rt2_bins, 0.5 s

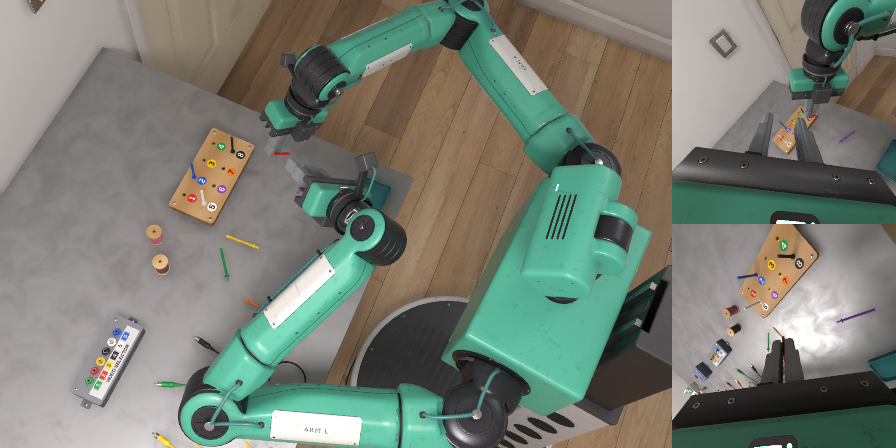R 604 -34 178, 22 39 -90, -47 -77 -44, 4. L 504 44 337, 82 -39 -43, -58 -58 -57, 28. Camera 264 551 1457, 12 -37 -92, -87 -49 8

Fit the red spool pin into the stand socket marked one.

0 117 156 163 185 168 144 255 147 120 96 127 129 127 190
